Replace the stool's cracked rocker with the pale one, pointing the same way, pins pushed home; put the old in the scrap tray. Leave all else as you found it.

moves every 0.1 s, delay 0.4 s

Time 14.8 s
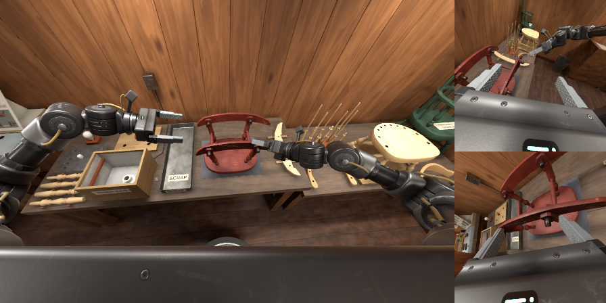C553 R537632362448557564582554517110e632593291 L459590349593531519522493403110e358584287

R506511498498503497500e500493505
R504507499499502498500e500495504
R503505499499501499500e500496503
R502502499
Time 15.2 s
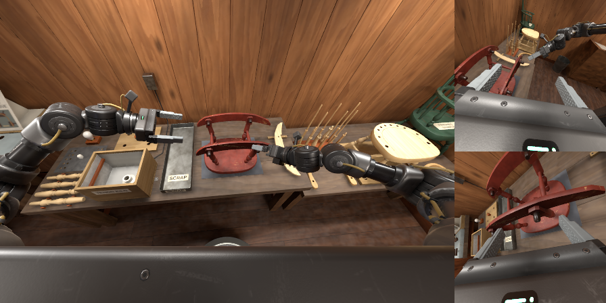C553 R539638361454562563585552511110e632589294 L459590349593531519522493403110e358584287

hold
hold
hold
R500500500500500500460 L504503502500500501460
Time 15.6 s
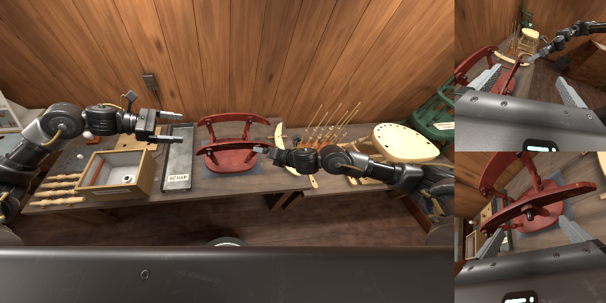C553 R540641361456564563586550509110e632588295 L459590349593531519522493403110e358584287

R500500500500500500460 L510508504500501503460
R500500500500500500460 L520516509500502506460
R500500500500500500460 L529522514500502509460
R500501501500500500460 L536529517499502511460
R500501501500500500468 L540532518500503512470
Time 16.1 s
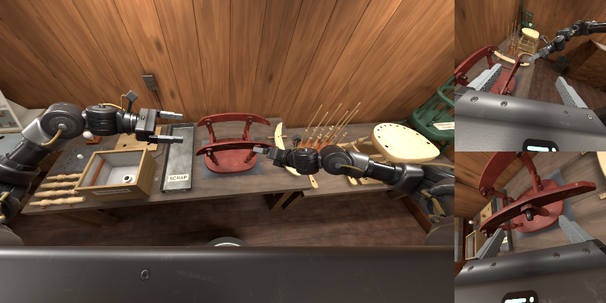C553 R540641361456564563586550509108e632588295 L460591349593532518522493403106e359585289

R500500500 L541533518500503513500
L541533519500503514500
L540532519500503514500
L540533519500503513500
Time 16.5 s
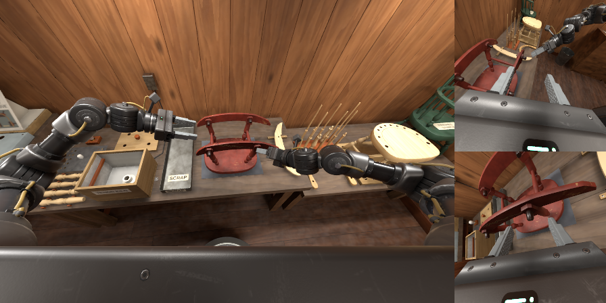C553 R540641361456564563586550509050e632588295 L475603356588546514518496402042e372587303

L540533519500502513500
L539533519500502513500
L536529517500502512500
L530524514500502510500
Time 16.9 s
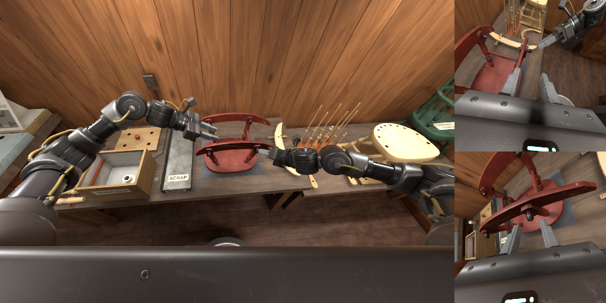C553 R540641361456564563586550509040e632588295 L492617365578562510514498401040e393586319

L519516509500501507500
L510508505
L502502502500500501500
hold
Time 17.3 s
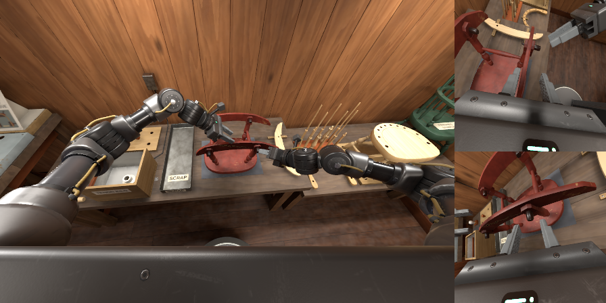C553 R540641361456564563586550509040e632588295 L506629371568573507511499401040e414582329

hold
hold
R499502502 L503502500
R497505504 L505505500
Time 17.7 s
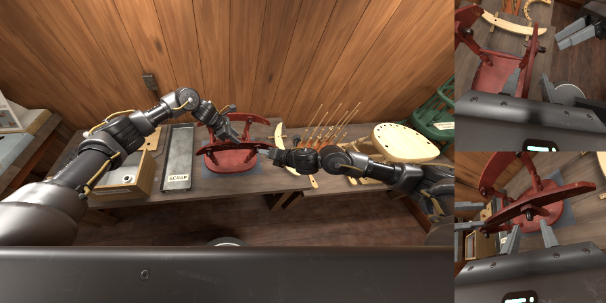C553 R540641361456564563586550509040e632588295 L510632373564577506510500400040e419580330

R494509509 L509511500
R491513512 L513515501
R489515515 L517519502
R490514514499500500500 L518521502501499500500
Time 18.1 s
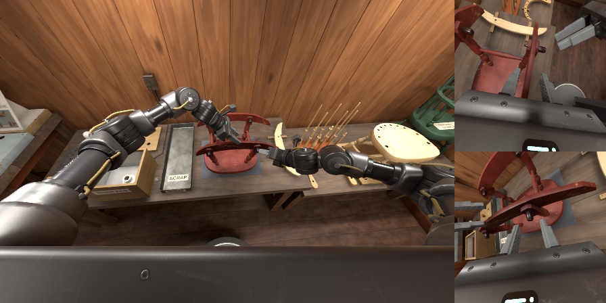C553 R539642362456564563586550509040e631589296 L511633373564577506510500400040e420581330

R493510510 L516518501
R497505505 L511513501
R499501502 L505506501
R499500500 L502502500
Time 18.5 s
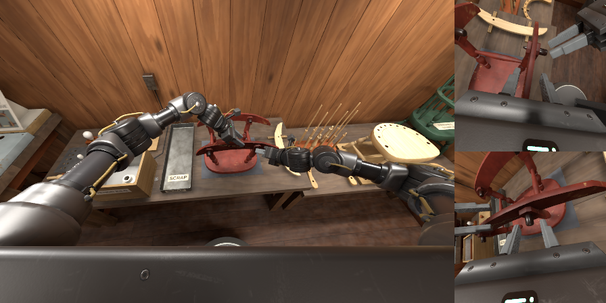C553 R536647367456564563586550509040e626593299 L517639374564577506510500400040e427584330

L500500500
hold
R500500500500500500460 L500500500500500500460
hold
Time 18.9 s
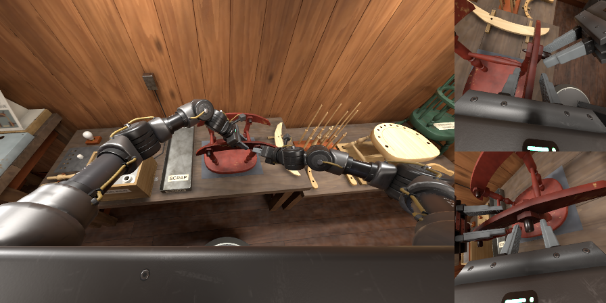C553 R534649369456565562586550508040e624594300 L521644375564577507510500401040e431585329

hold
hold
hold
R501500500
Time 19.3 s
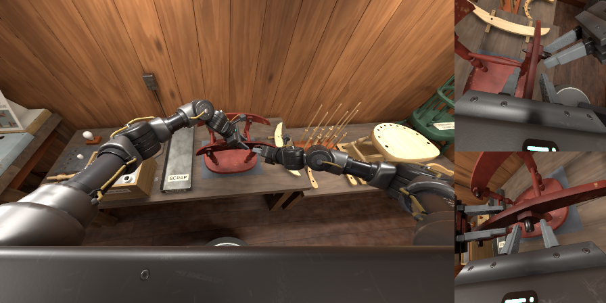C553 R534649369456565562586550508040e624594300 L521644375564577507511500401035e431585329

hold
R501500499
R501500497 L499500501
R501500493 L499500502
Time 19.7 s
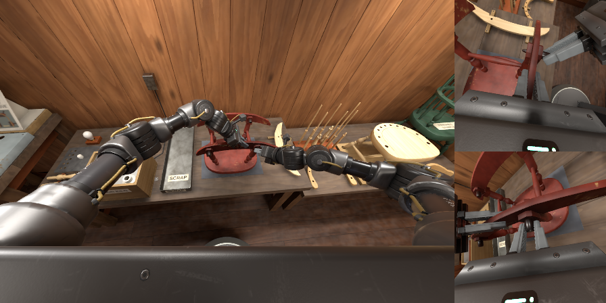C553 R534649369456565562586550509016e624594300 L521644375564577507510500401012e431585329

R502500489 L499500503
R502500486
R502500485
R502500484
R502500484
R502501486
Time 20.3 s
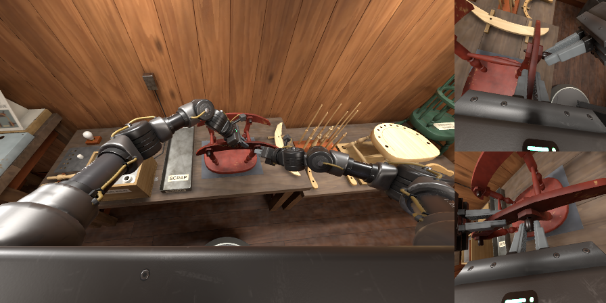C553 R535649366456564563586550509016e626594299 L521644375564577506510500400012e431585330

R502501488
R501500491
hold
hold
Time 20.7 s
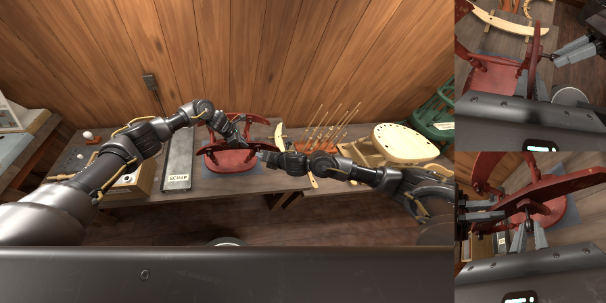C553 R535649361456565563586550509016e627594296 L521644375564577506510500401012e431585329

hold
L500500501
R501501497500500500520 L501500500501500500524
hold
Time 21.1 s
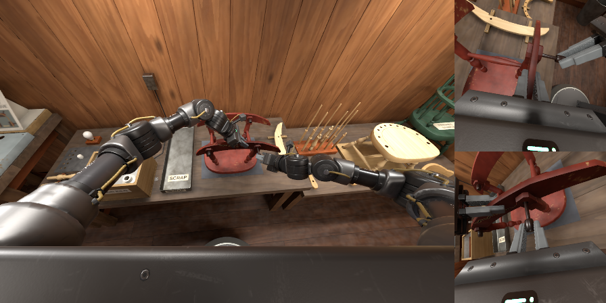C553 R535649359456564563586550509016e628595295 L521644375564577506510500401012e431585330

hold
hold
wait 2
R499499500 L499499500
R501497498 L497496500
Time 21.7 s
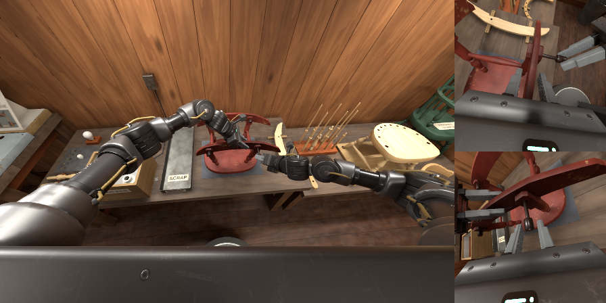C553 R535649359456564563586550509036e628595294 L521644375564577507510500401036e431585329

R504494494500500500504 L495492499
R507489489 L490484498
R508485487501499499500 L485477498
R503484490502495498500 L481475498499498500500
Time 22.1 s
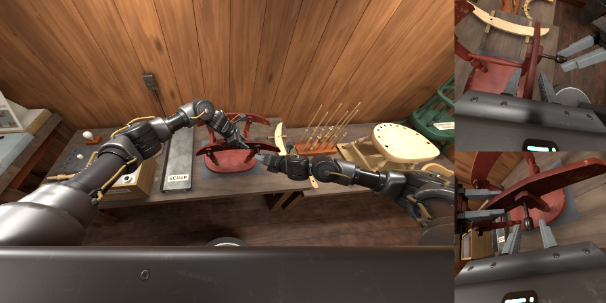C553 R536648358456565563586550508036e629595294 L520643375564576507510500401036e430585329

R496485494502490498500 L481477496498495499500
R490488500503486497500 L483484494498490497500
R486490504504483496500 L485491493497487495500
R483490505505482495500e495489516 L486496492496484495500
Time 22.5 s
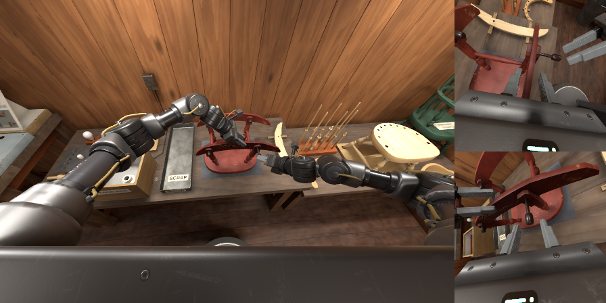C553 R538643354455564562587549512040e632591292 L515635374564576507511500401036e423582330

R483490505505481495500 L486498491496483495500
R484491505505482495500 L487499491496482494500
R485490505505482496500 L487500491496482494500e481522482
R484491505505482496500 L487500491496482494500
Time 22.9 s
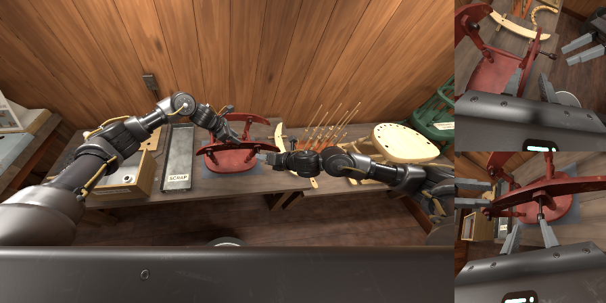C553 R533638355445564554584543534040e632586297 L508630371566573516529495404036e412586326

R484492506505482495500 L486500491496482494500
R483494506505482495500 L486500492496482494500
R483495508505482495500 L485501492496482494500
R483497508505482495500 L485502492496482495500
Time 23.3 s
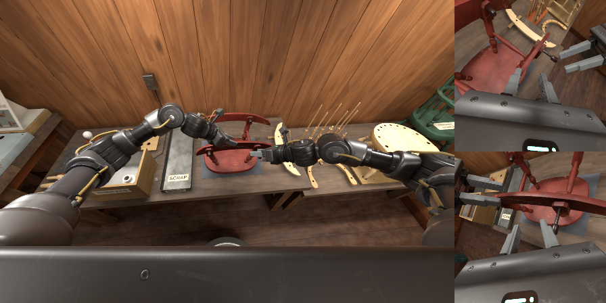C553 R526634357436564543574534559040e629582303 L503630367566569530553486416036e403595319

R483498509505482495500 L485503493496482495500
R482499510504482495500 L484506493496483494500
R482500511504482496500 L483508494496483494504
R482500511505482496500 L482509495496482495500
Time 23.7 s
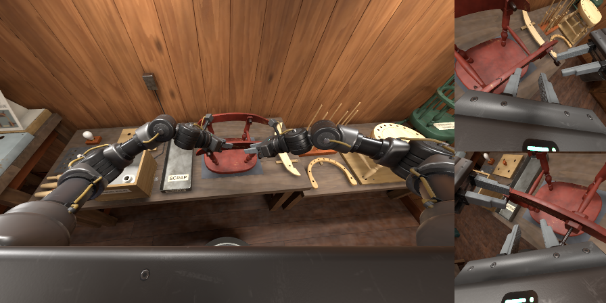C553 R519632360431566530557524578040e622579311 L496630364562566543571477434036e397601312

R482500510505482495500 L481510495496482495500
R482500511505483495500 L481510495496482494500
R483501511505482495500 L481510494496482494500
R483501511505482495500 L481510495496482495500
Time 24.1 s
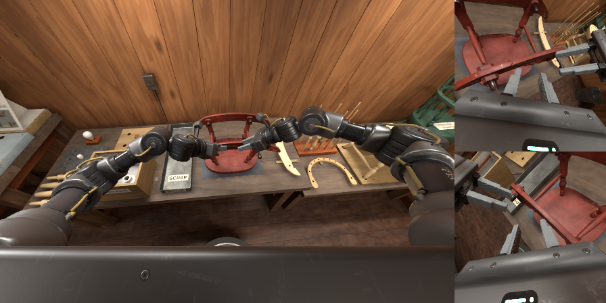C553 R511632364429569516535515592040e612575320 L489633361554564555584467456040e393607304

R483500510505483495500 L481510495496482495500
R485500509505484496500 L482510494496482494500
R488500508504487496500 L483509494497483495500
R492500505502492498500 L486507496497487497500
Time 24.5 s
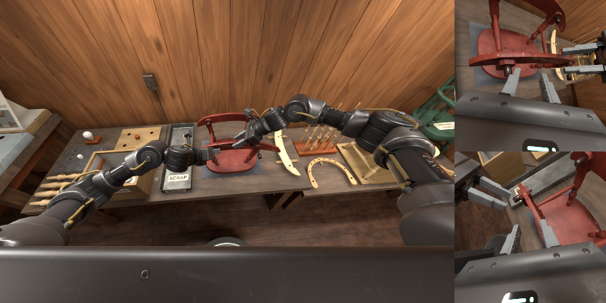C553 R504633369432573503510506599040e599570329 L481638359544564564589458481040e390613296

R496500502501496499500 L491505497498491498500
L496502499
hold
L500499500500500500500
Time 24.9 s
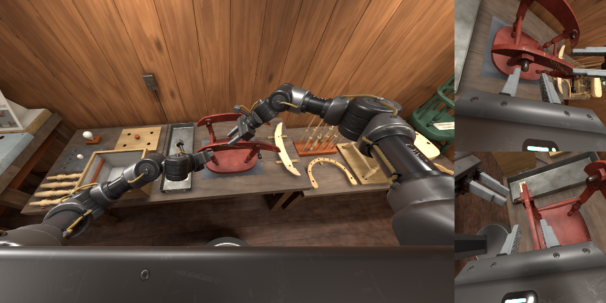C553 R498632372436576494491501600040e587565334 L474642356532564569587451505040e389618288

hold
hold
hold
R498502500 L502503503
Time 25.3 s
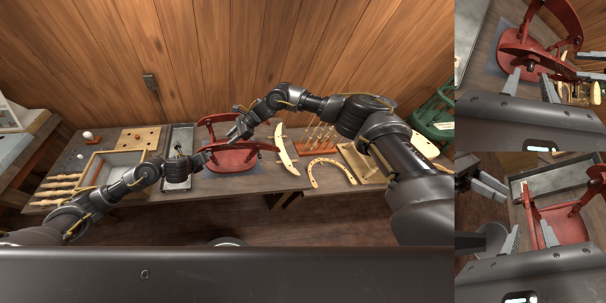C553 R498633372436577493490500600040e586564334 L473642356530565570586450509040e388618287

R496505500 L503506506
R491511499 L505511510
R487516499 L507514514501500500500
R483519498 L507513513
R483519499501500500500 L505509510
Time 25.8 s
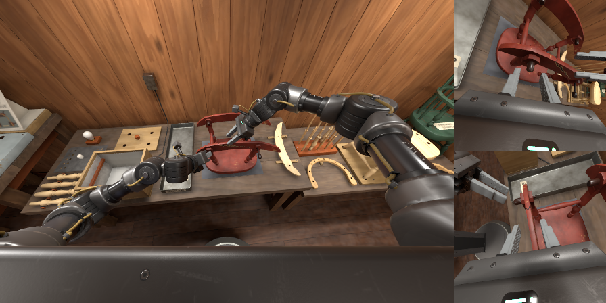C553 R497633372436576494490500600040e585565334 L473643357530565570586450509040e389619287

R486516499 L502504505
R491511499 L500501501500499499500
hold
R499501499 L500500499500500500500
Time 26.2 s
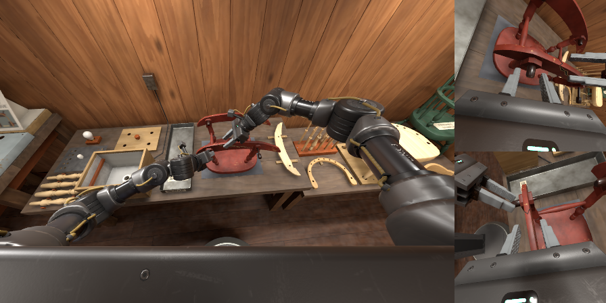C553 R491641372436577494490500600040e579570334 L476649362530564570586450508040e391620288

hold
hold
R500500500500500500460 L500499500500500500460
hold
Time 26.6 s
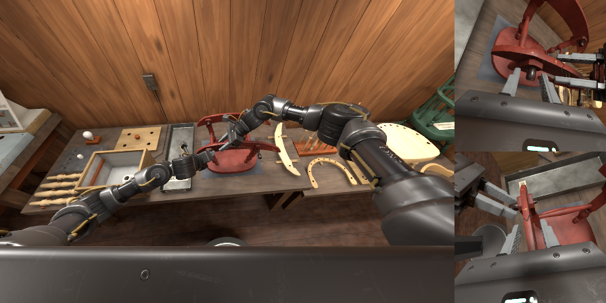C553 R488644372436577494490500600040e577571335 L476649363530564571586449509040e392620288

hold
hold
hold
hold
hold
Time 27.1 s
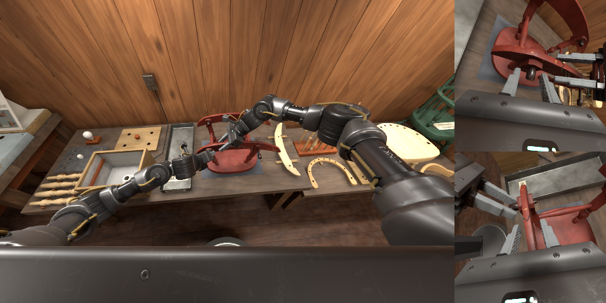C553 R488644371436577494490500600032e577571334 L476649363530564570586450509027e391620288

R500500501 L500500499
R500500502 L501500497
R500500503 L501500494
L501500490
R500500504 L501501486
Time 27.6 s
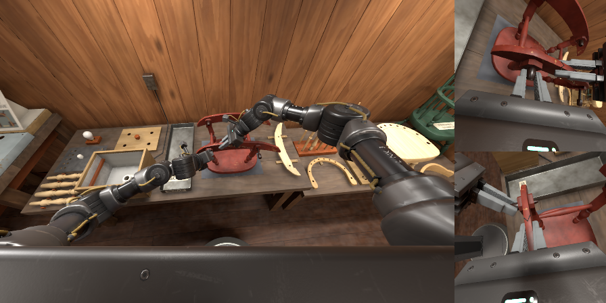C553 R488644371436577494490500599012e576571335 L476649363530564571586450509016e391620288

L502501485
L502501484
L502501485
L501501487
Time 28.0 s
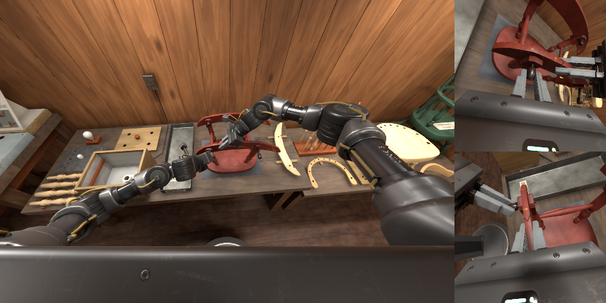C553 R488644371436577493490501599012e576571335 L476649359530564571586450509016e391620287

L501501489
L501501492
hold
hold
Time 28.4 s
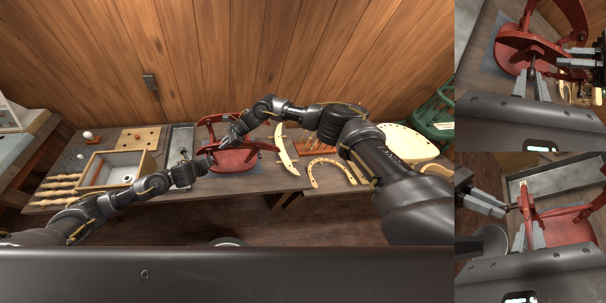C553 R488644372436577493490500599012e576571335 L477649355530564571586450509016e390621284

hold
R500500502
R501500501 L500500498499500500520
hold
L501500498500500500500
L501501499
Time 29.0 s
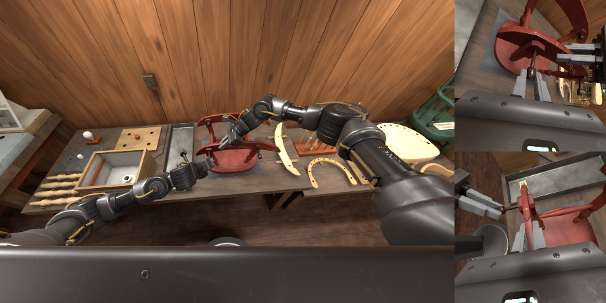C553 R488644371436577493490500599012e576571335 L477649354530564571586450509016e389621284

R500499500 L500500500
R500497500 L498496500
R500493500 L495492500500500500540
R500485500 L493486500500500500540
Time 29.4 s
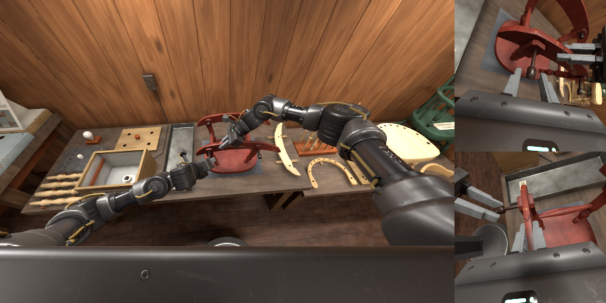C553 R488644371436577494490500599012e576571335 L477649353530564571586450509036e390621284

R500478500 L492481499500500499540
R500472500 L495479501500500498538
R500468501 L499481503501500497500
R500465502499501500500 L504483505501500497500
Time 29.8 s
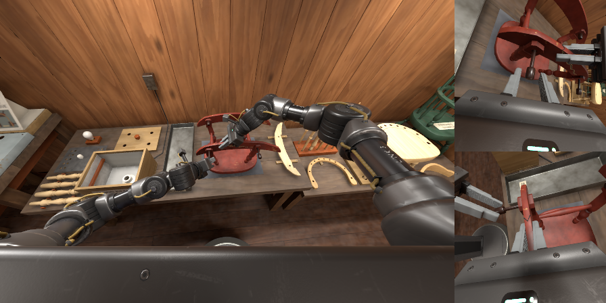C553 R488642371436576494490500600012e577570335 L476647353530564571586450509036e388620284

R500465503498504501500 L506484505501501497500
R500473508496509502500 L507484505501501496500
R500483512494513504500 L507484505501500496500
R500489514493516505500 L507484505501500496500
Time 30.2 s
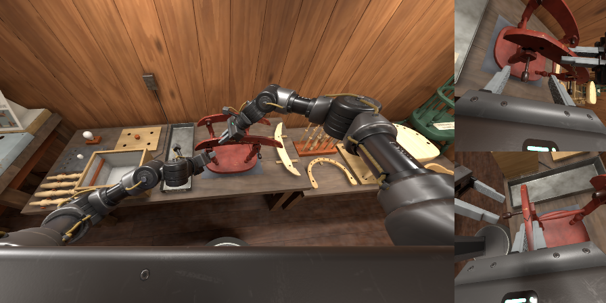C553 R488630372436576494491500600012e580563336 L474638354532562571584447508080e388618287

R501491516493517505500 L506483506501500496500
R501491516493517505500 L506484505501501496500
R500490516493517505500 L506483505501501496500
R500490515493516505500 L506484504501500497500
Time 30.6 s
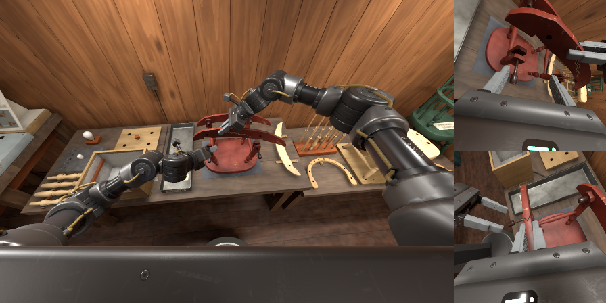C553 R488620375432573499505507600012e583562335 L477631356536559572581442507080e390616292

R500491515493517505500 L506483505501500497500
R501491516493517505500 L507484505501500496500
R501490516493517505500 L507484505501501496500
R501490516493517505500 L506483505501501496500
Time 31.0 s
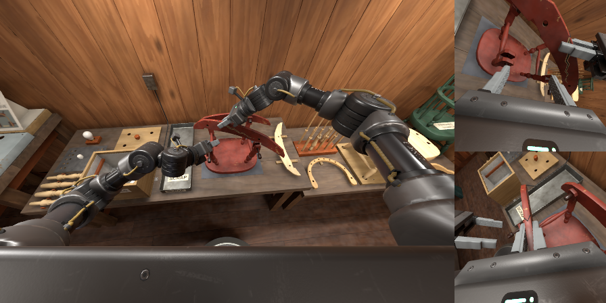C553 R488616382427568509529518594012e585565334 L480624358540556573578437505080e391612297

R501491515493516505500 L505483505501500496500
R502491515493517505500 L506483505501500496500
R502491515493517505500 L506483505501500496500
R502491516493517506500 L506482505501500496500
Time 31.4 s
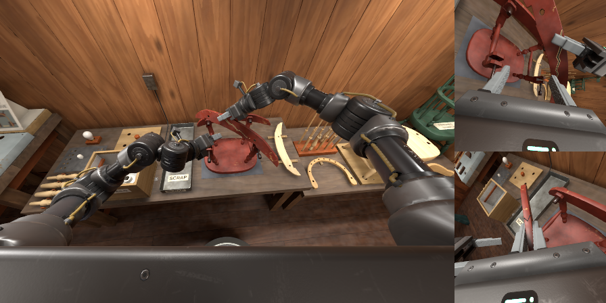C553 R488613389426564521550531581012e586568333 L482617360543552573574433504080e392609302

R501491516493517506500 L506483505501500496500
R501491516493517505500 L506484505501501496500
R502491515493516505500 L506484505501501497500
R502491515493516505500 L506483505501500497500
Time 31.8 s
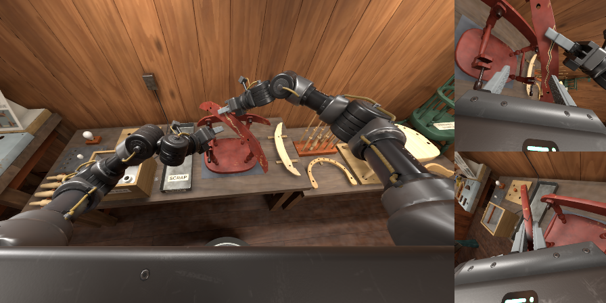C553 R489609396428561533565543563012e586570333 L485610363546549574570429503080e394606306

R502491514492517505500 L507483504501500496500
R502492513493515505500 L506485504501500496500
R502493511495512504500 L504488503501500497500
R501495507497508502500 L502491502501500498500
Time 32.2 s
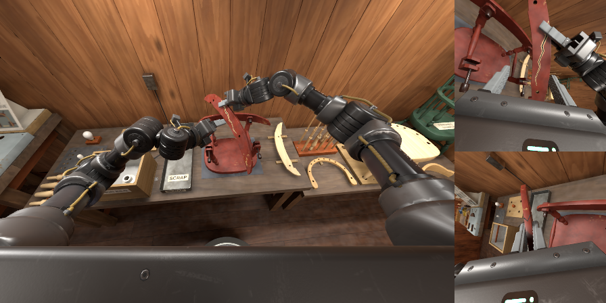C553 R490605403433559544574554540012e584570333 L487603365549545575566425501080e396602310

R500497503498504501500 L501495501
hold
hold
hold
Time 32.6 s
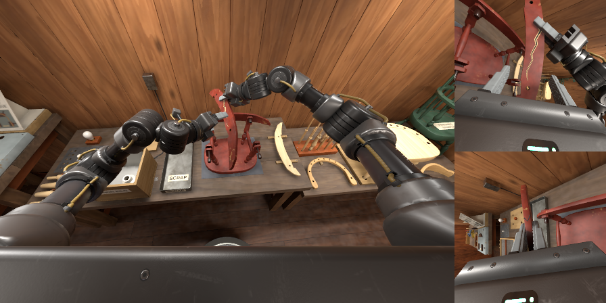C553 R490602408438559552576562519012e581570334 L489598367551542575563422500080e397601312

L502501502
L504503505e507509496
L508506510
L511508514
L513509517501500501500
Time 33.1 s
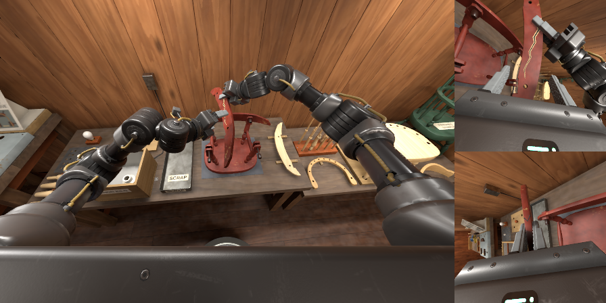C553 R490602409439560552576562517012e581570334 L490597367551541575562422500080e397601312

L513510518
L510507513
L505504507
L502501502
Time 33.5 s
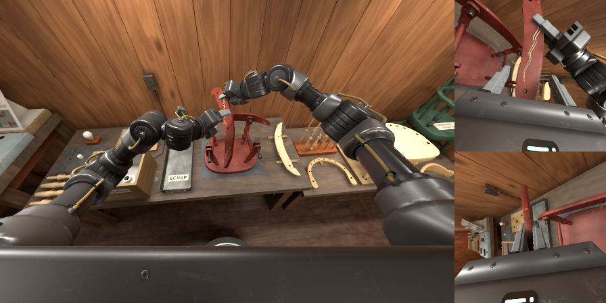C553 R490602409439560552576562518012e581570334 L494600373551541575563422500080e403606310

hold
hold
L500500500500500500460
L500500500500500500460
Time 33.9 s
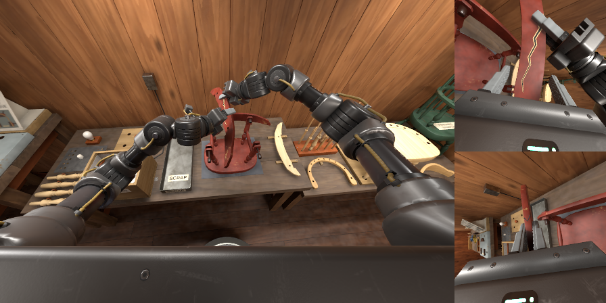C553 R490602409439560552576562518012e581570334 L497603377551541575563422500080e406608310

L500500500500500500460
L500499500500500500460
L500499499500500500460
R501500500499500500500 L500500499500500500490
R501500500500500500528 L500500500500500500490
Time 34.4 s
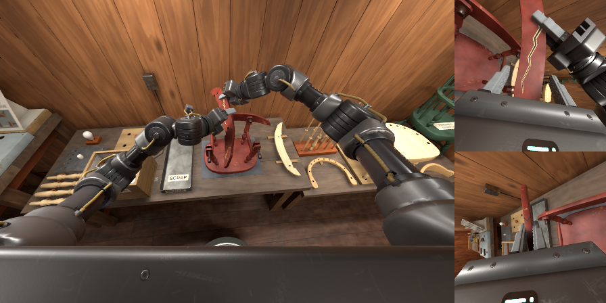C553 R490602409439560552576562518012e581570334 L497603377551541575563422500067e406608310

L500500500500500500490
hold
hold
hold
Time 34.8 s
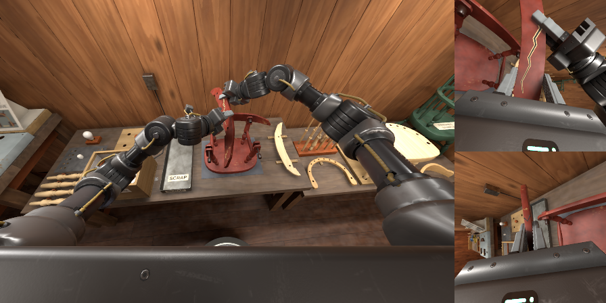C553 R490602409439560553576562517012e581570334 L497603377551541575563422500051e406608310

hold
R501498498
R504495495
R510490491500500500540 L499499499
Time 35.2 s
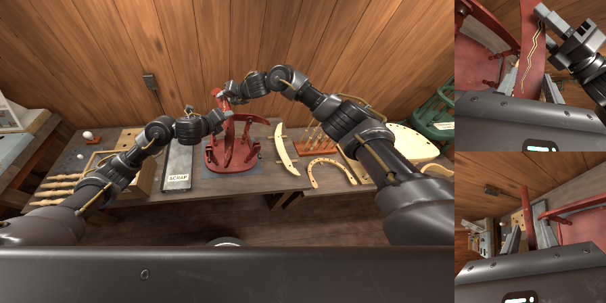C553 R491602409439560552576562517040e581570334 L497603377551542575563422500051e406608310

R517485486500500500540 L498500499501500501500
R525485484500501499540 L491503501500500503500
R533493484500500497527 L481507502499501506500
R541504486500500495500 L468512505499501509500
R547514489501500493500 L457517507498501513500
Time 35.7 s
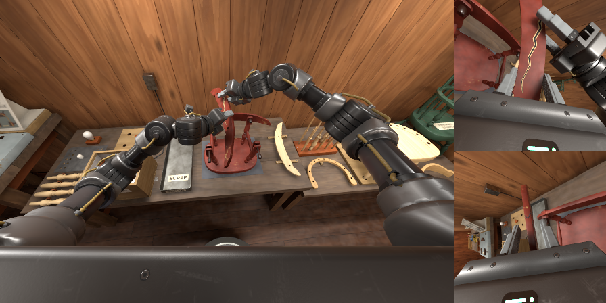C553 R495599405439560553576562517058e586569333 L496603377551542575563423500051e405608310

R551519490501500492500 L449520508498502515500
R553522491501500491500 L446521509498502516500
R553522491501501491500 L446522508498502517500
R553521491501501491500 L447521508497502517500
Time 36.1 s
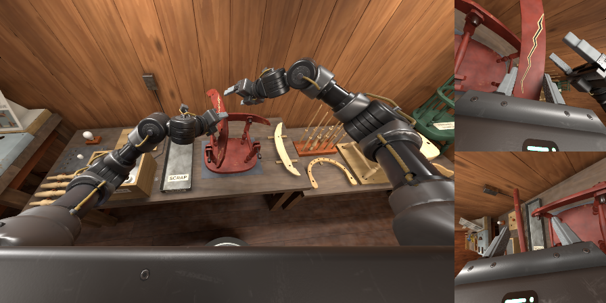C553 R511599400444563554580557517085e600568328 L484608379546549574573432500051e397604310

R553522491501501491500 L446521508497501516500
R553521491501500492500 L447521508498501516500
R553522491501500492500 L449524508498502516500
R552522491501501491500e527499476 L454527507498502514500
